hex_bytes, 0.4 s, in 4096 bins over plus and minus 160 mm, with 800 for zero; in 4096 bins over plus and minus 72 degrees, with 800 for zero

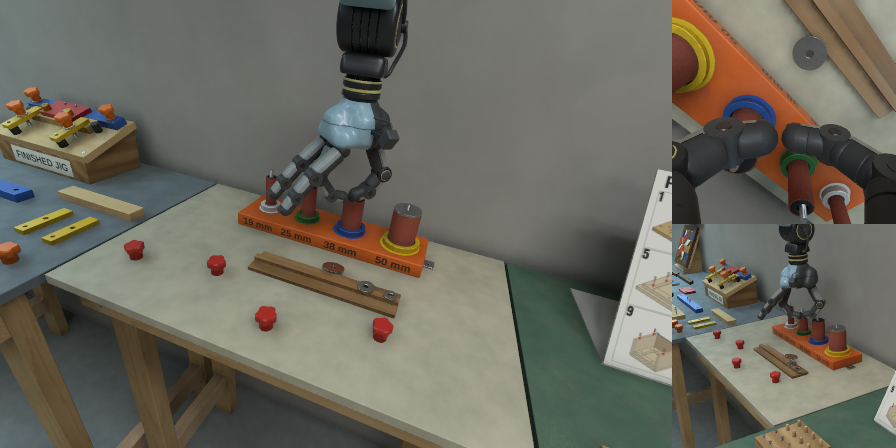R 49 257 550, 1 100 0, -91 0 -42, 2, tips 0 -17 158, 30 124 157, 0 9 160, -30 125 157. Camera 384, 6 49 87, 99 -12 0

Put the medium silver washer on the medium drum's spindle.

8CB80E878800800795E118007898018008008008008AF802800800800
